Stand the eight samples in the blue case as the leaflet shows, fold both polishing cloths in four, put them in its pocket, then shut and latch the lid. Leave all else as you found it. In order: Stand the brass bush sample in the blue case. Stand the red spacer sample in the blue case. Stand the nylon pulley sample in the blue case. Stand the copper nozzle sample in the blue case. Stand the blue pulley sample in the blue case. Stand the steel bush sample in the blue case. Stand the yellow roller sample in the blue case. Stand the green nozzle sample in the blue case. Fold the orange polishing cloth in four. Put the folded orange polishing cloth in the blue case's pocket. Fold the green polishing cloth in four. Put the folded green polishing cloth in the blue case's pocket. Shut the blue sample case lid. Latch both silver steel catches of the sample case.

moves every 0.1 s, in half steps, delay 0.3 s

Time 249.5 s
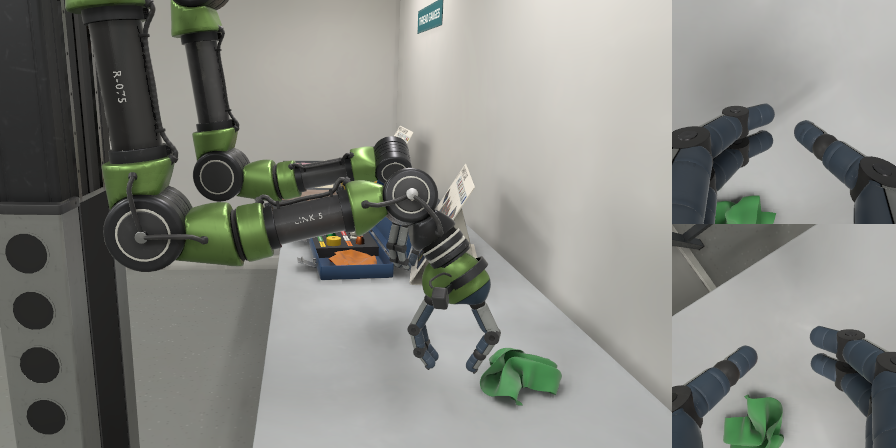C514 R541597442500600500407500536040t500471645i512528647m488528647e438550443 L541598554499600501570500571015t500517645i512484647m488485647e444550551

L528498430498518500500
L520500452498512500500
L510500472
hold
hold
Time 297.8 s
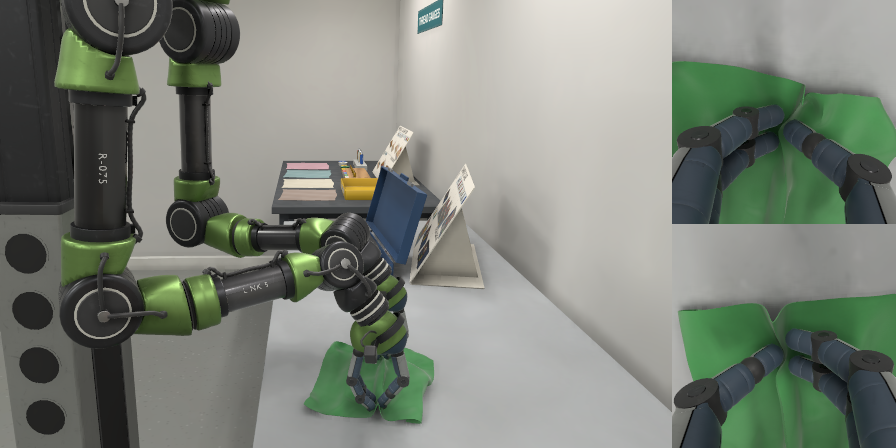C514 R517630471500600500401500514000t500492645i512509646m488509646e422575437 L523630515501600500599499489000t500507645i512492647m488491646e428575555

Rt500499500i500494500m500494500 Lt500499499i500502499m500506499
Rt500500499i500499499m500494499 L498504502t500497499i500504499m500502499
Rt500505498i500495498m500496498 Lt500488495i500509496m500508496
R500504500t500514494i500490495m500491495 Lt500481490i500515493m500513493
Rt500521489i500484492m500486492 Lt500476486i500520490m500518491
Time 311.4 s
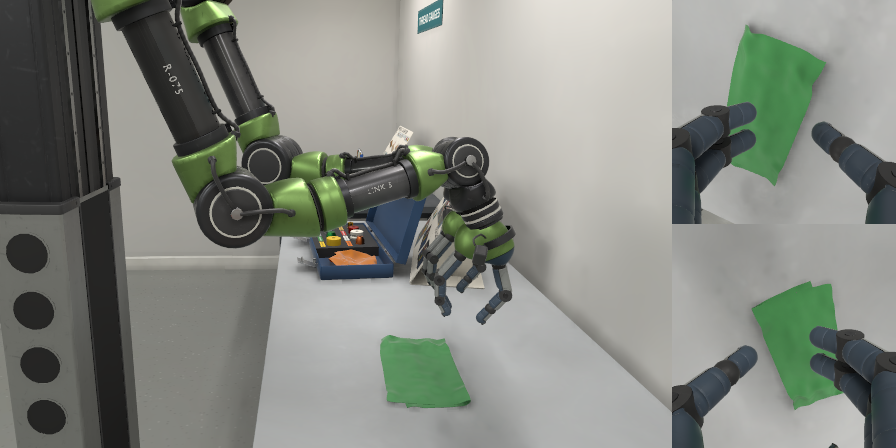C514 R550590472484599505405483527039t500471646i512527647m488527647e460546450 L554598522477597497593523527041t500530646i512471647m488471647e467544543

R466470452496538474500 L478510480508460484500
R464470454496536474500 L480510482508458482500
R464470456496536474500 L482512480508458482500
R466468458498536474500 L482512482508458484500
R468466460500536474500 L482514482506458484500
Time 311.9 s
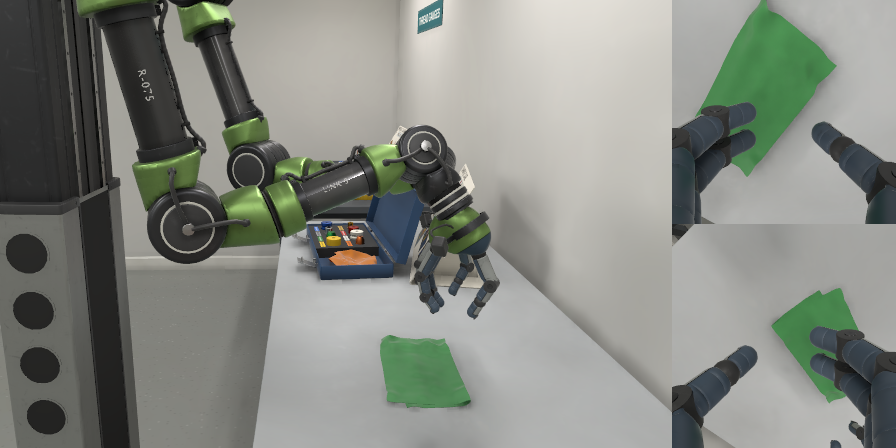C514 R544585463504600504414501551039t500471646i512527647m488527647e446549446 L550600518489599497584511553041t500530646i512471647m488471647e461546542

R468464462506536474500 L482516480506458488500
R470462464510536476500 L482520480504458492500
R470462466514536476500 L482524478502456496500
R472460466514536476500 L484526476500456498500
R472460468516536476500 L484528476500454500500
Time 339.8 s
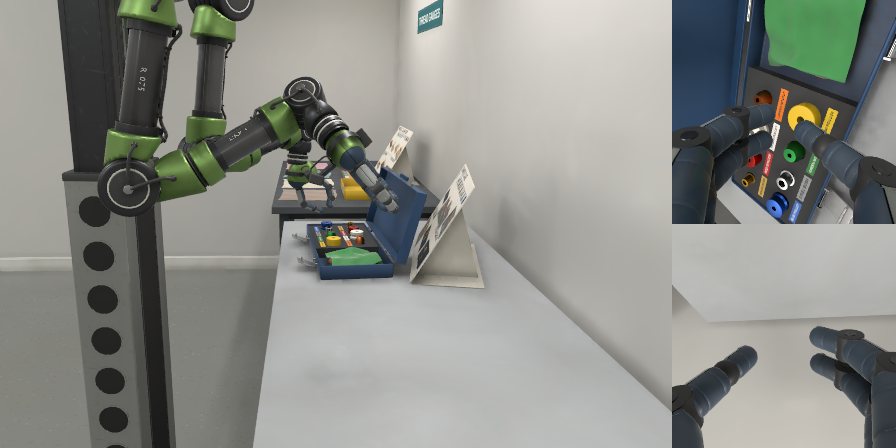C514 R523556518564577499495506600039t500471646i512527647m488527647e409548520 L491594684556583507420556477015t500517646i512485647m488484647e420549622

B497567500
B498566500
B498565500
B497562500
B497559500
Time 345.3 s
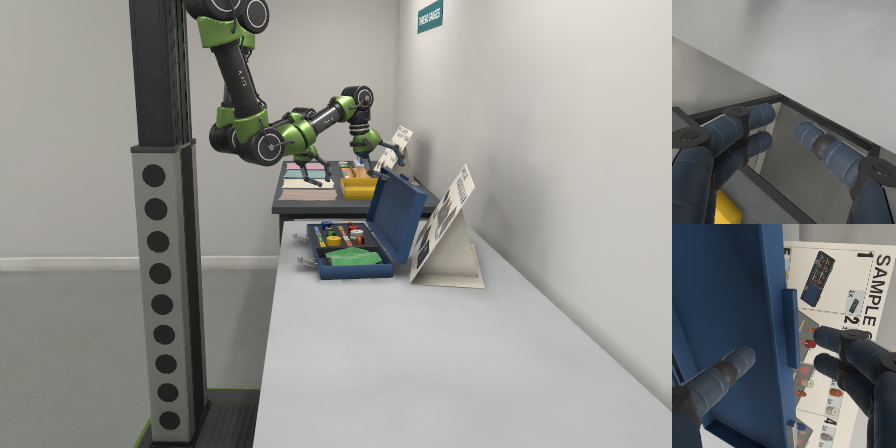C514 R543570694570571509570430509044t500469646i512530647m488530647e451545641 L488594786556583507420556477015t500517646i512485647m488484647e417549720

hold
hold
R502502500500500502500
R508508500500500504500
R516514502500498506500
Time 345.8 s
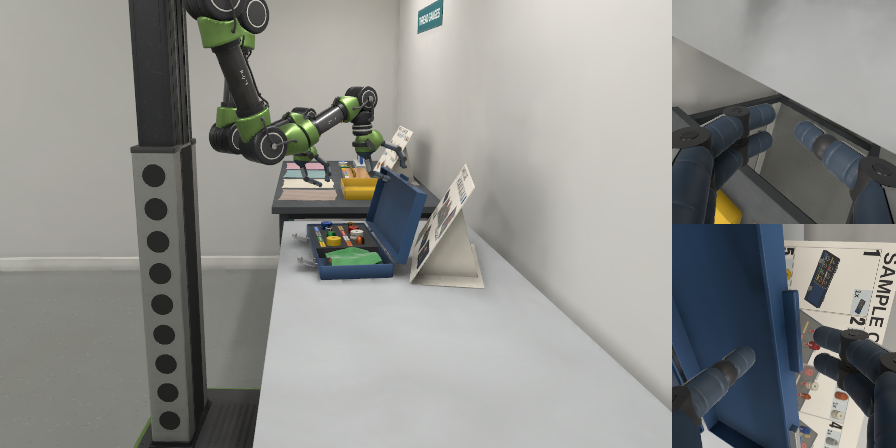C514 R544570694569572509571430509044t500469646i512530647m488530647e452545642 L488594786556583507420556477015t500517646i512485647m488484647e417549720

R522518504498498508500
R524524504498498510500
R524526504498500512500
R520528504498500514500
R518530502498500512500
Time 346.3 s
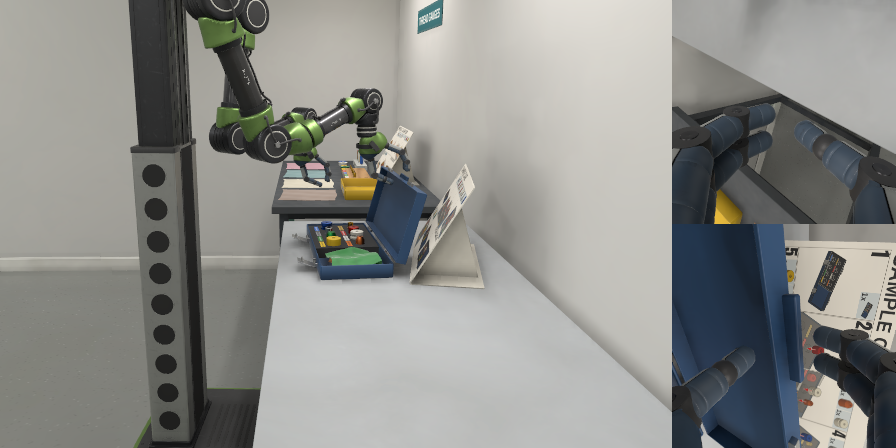C514 R547574694565575509575434510044t500469646i512530647m488530647e456544643 L488594786556583507420556477015t500517646i512485647m488484647e417549720

R512526500498500510500
R508522498500500508500
R502514498500500506500
hold
hold
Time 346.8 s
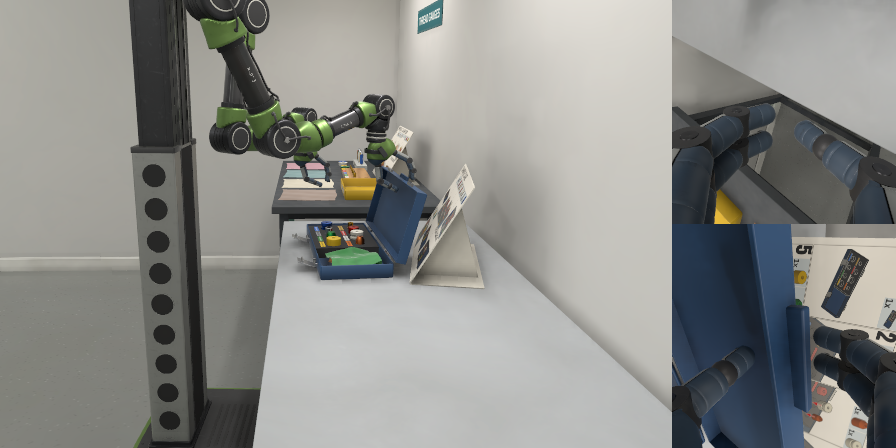C514 R551579695559580508580440511044t500469646i512530647m488530647e461541646 L488594786556583507420556477015t500517646i512485647m488484647e417549720

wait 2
R494498498t500506500i500495500m500494500
R490496498500500498500
R480494496i500495500
R470492494502500496500t500504499i500497499m500497499
R462492492502500494500t500501500i500498500
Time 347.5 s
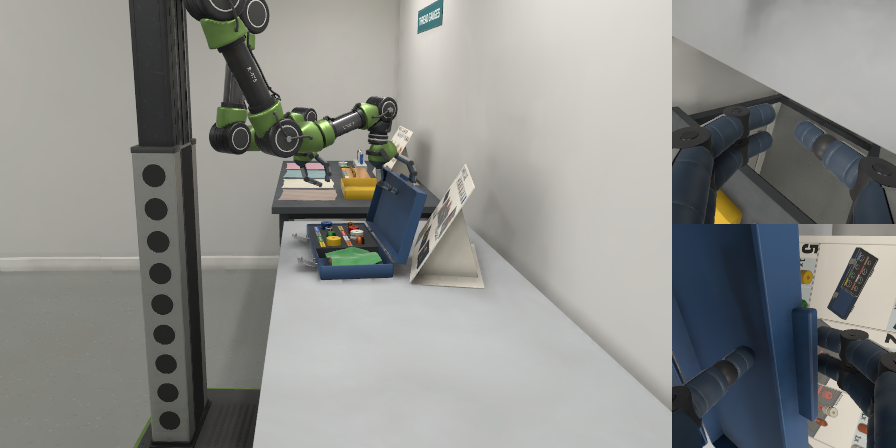C514 R550580695558581508580441511040t500472646i512528647m488528647e461541646 L488594786556583507420556477015t500517646i512485647m488484647e417549720

R456490492502500492500
R452490490500500492500i500498500
R450490490500500492500
R450494492500500492500
R450496492502500492500i500498500m500498500
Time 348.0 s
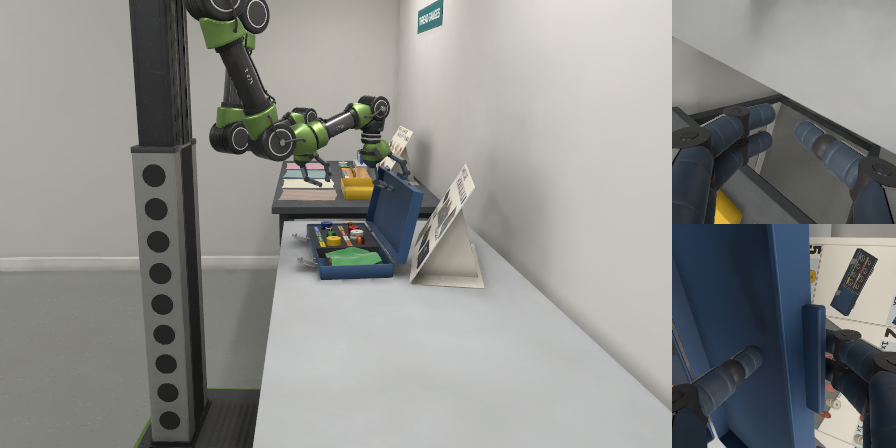C514 R545579694561579508578438510033t500475646i512525647m488525647e455544643 L488594786556583507420556477015t500517646i512485647m488484647e417549720

R450496492502500492500
R450498490502500494500i500498500
R450500490502500494500m500498500
R450502490502500494500
R450502492500500492500
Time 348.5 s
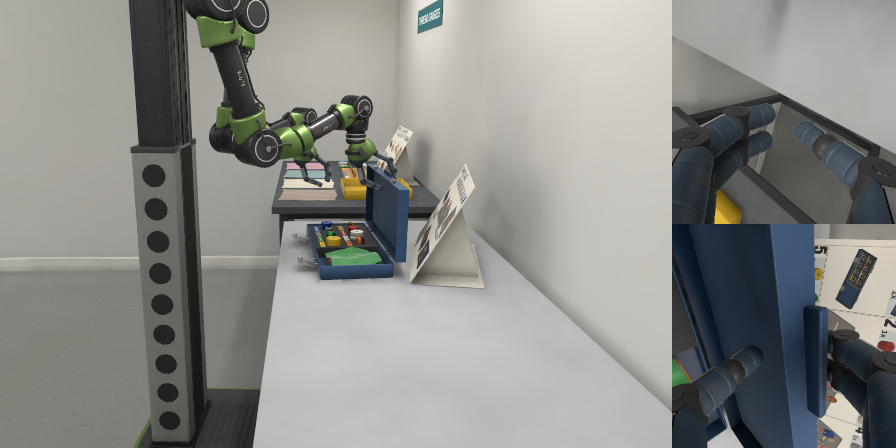C514 R534578693565575509574434510032t500475646i512524647m488524647e446547638 L488594786556583507420556477015t500517646i512485647m488484647e417549720

R450506492500500492500
R450508492500500492500i500501500m500501500
R450510492502500492500
R452512490502500492500
R452512492502500492500
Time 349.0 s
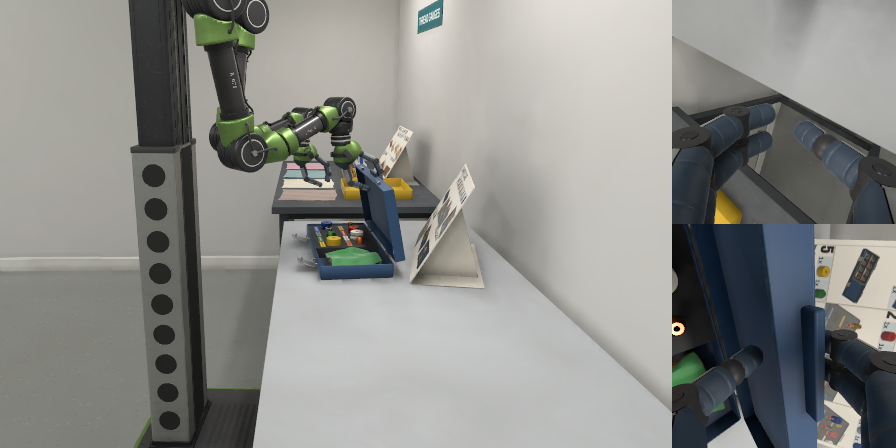C514 R525578692569572509571431510031t500475646i512523647m488523647e437550632 L488594786556583507420556477015t500517646i512485647m488484647e417549720

R452514492502500494500
R454516492502500494500
R456518492500500494500
R462516492500500494500
R470512494500500494500
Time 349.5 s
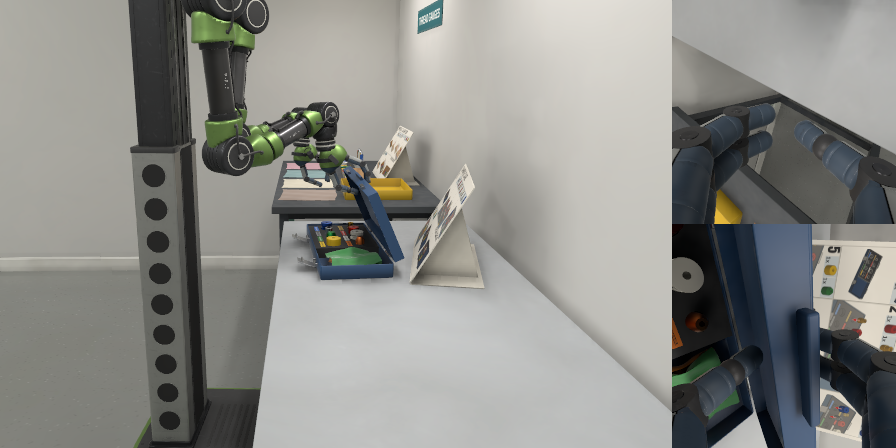C514 R516581690572569510568427509032t500475646i512524647m488524647e429550625 L488594786556583507420556477015t500517646i512485647m488484647e417549720

R478508496
Rt500501499
hold
hold
hold
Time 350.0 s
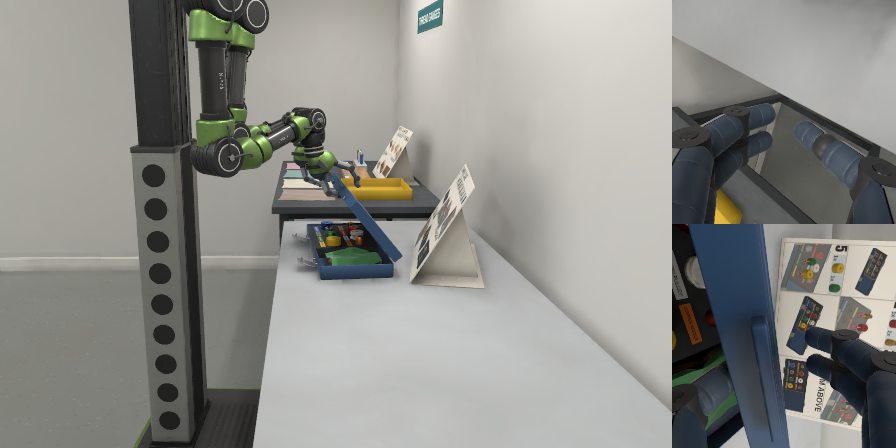C514 R510584690575566510565425509033t500474646i512524647m488524647e425550621 L488594786556583507420556477015t500517646i512485647m488484647e417549720

R494500498t500498500i500502500m500502500
R490504498502500500500
R482508496502500498500m500502500
R474514494502500496500t500499500
R468518494500500494500
R462524494500500494500
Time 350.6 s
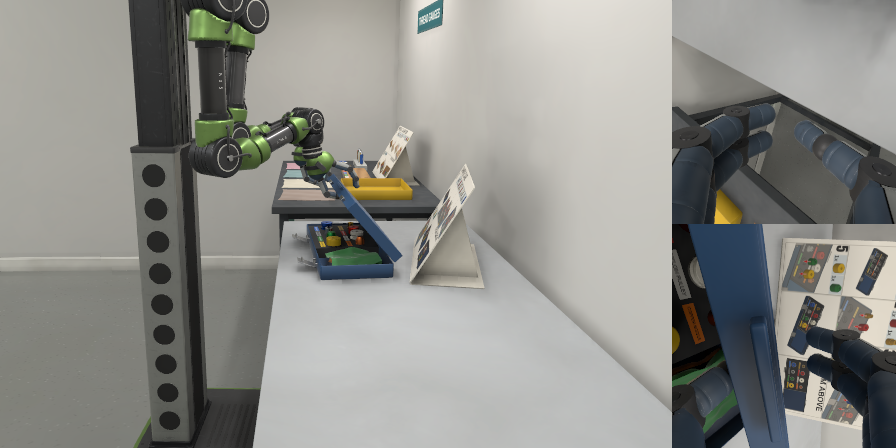C514 R509584690575565510565424509036t500472646i512526647m488525647e424550620 L488594786556583507420556477015t500517646i512485647m488484647e417549720

R460526494502500494500
R460530494502500492500t500501500
R462530494502500492500
R464532494502500492500t500502499
R466534494502500492500t500503499
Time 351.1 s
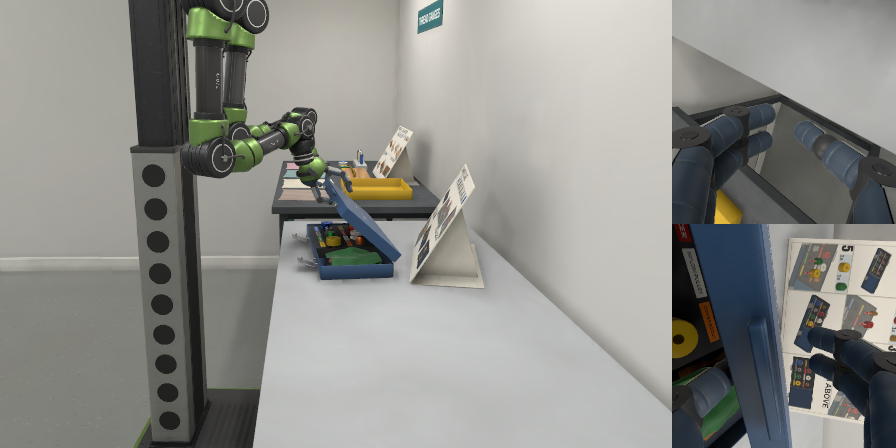C514 R503589689578562510562422508038t500471646i512526647m488526647e421550614 L488594786556583507420556477015t500517646i512485647m488484647e417549720

R466536494502498492500
R468538494502498492500
R470538494500500490500
R470538494500500490500
R472540496502500490500t500502500
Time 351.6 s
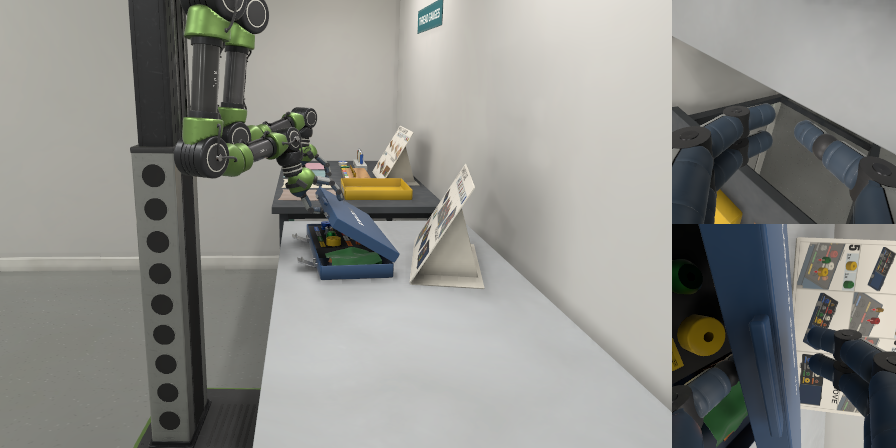C514 R496596688581557511557418507037t500472645i512526647m488526647e418549608 L488594786556583507420556477015t500517646i512485647m488484647e417549720

R474540496502500492500
R474542494502500494500
R476542496502498494500
R480542496502498492500
R484540496502498492500
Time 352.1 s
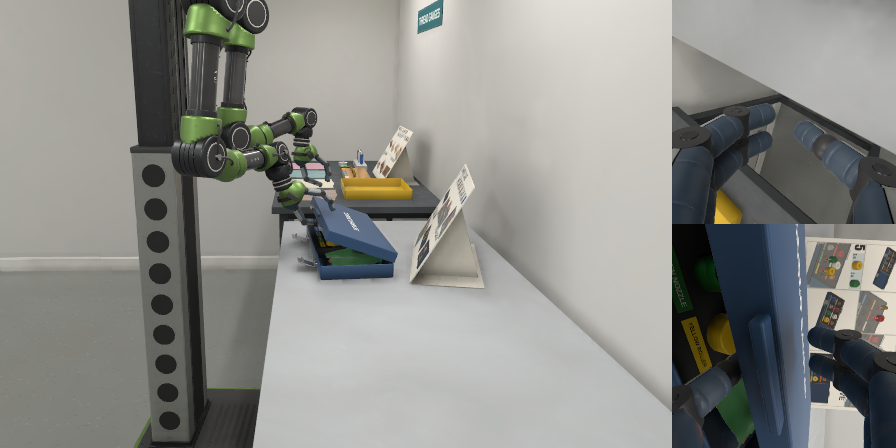C514 R491605687585551511551414506037t500472645i512526647m488526647e419548604 L488594786556583507420556477015t500517646i512485647m488484647e417549720

R486536498502500492500
R488528498
R492520498500500496500
R492512498
R492506500
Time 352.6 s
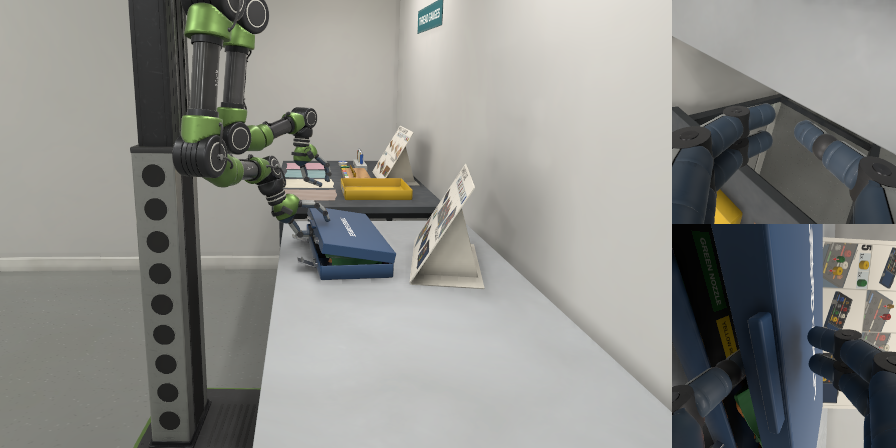C514 R488612687588547512546412506037t500472646i512526647m488526647e420548603 L488594786556583507420556477015t500517646i512485647m488484647e417549720

R490504498
R488502498
R486504496
R484504498
R484504498
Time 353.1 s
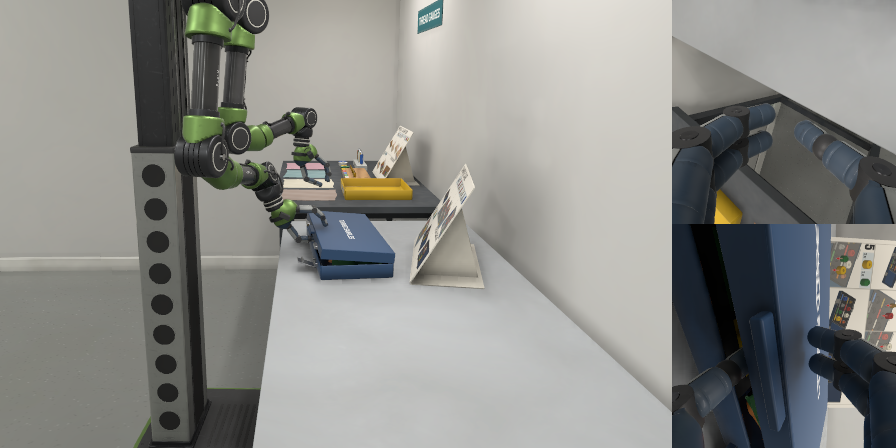C514 R487615687588545512545411506037t500472646i512526647m488526647e420548603 L488594786556583507420556477015t500517646i512485647m488484647e417549720

R486504498
R486506496
R486506496
R484506496
R484506496t500498500
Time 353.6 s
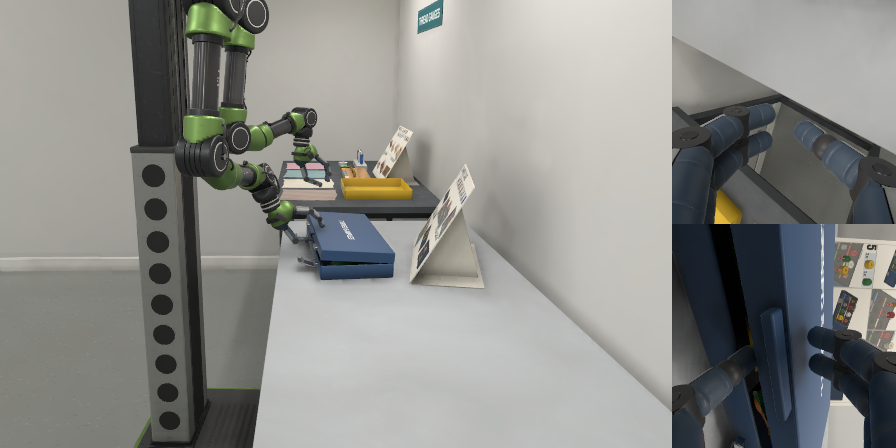C514 R484616686588545512545411506035t500474645i512526647m488526647e421548602 L488594786556583507420556477015t500517646i512485647m488484647e417549720

R486504498
R488504498t500497501
R488502498
R490502498
R488498498
